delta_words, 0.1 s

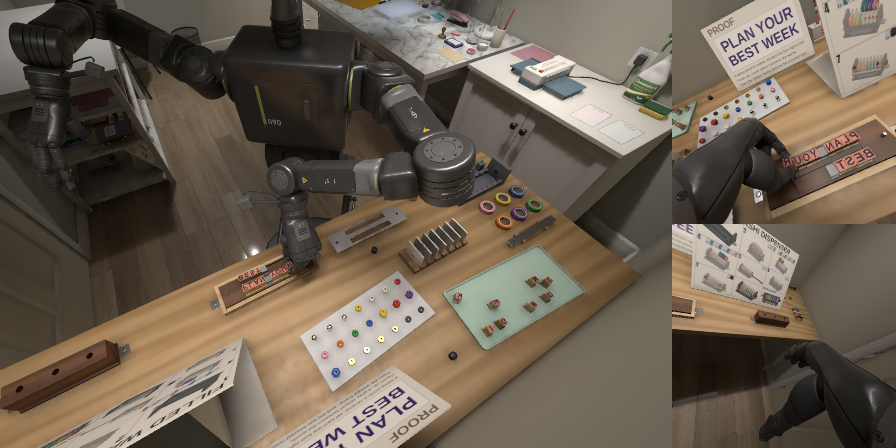R -548 453 494, 0 100 0, -15 0 -99, 96, tips 15 -12 123, 21 106 124, 4 106 125, -13 107 122, -28 104 102. L -109 642 350, -28 96 -1, -52 -14 85, 3, tips 16 -34 124, 16 -59 125, 7 -45 63, -10 -43 56, -22 -42 51. Base. Camera 694, 0 81 59, 100 0 0

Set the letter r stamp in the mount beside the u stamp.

R right 0 tipaway 0t500500500i500500500r500500500 L down 5 near 1 tipaway 0 close 3t501489497i502511496m500501500r500500500l501501501 B500500500
